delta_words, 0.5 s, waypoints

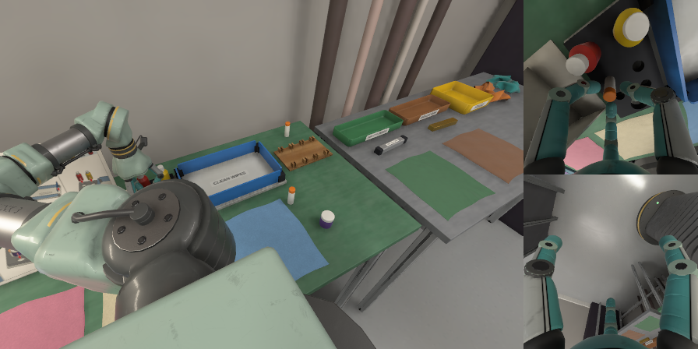R 467 276 -441, 0 100 0, -47 0 88, 142, tips 0 -82 147, 71 41 147, -71 41 147. L -346 537 470, 0 100 0, 89 0 46, 33, tips 0 24 146, 22 -13 146, -21 -11 146. Base. Head 62 45. Camera 616, 0 71 71, 100 0 0

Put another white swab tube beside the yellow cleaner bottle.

R right 0 tipaway 0 L right 1 up 19 open 4t500502500i501500501m498498500 B500500500 E497500
